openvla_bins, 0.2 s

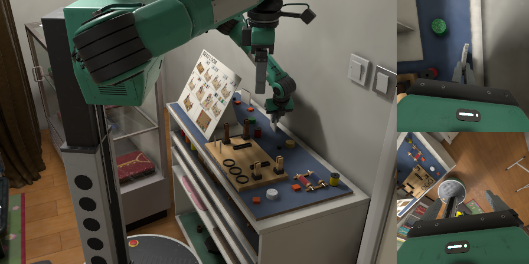R 140 -123 935, 2 87 49, -14 49 -86, 110. L 334 -54 1806, -3 59 80, 99 -9 10, 7. Base. Camera 911, -2 -87 -49

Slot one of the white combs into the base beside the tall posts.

128 128 128 128 128 128 255 126 121 122 128 130 131 1 128 128 128
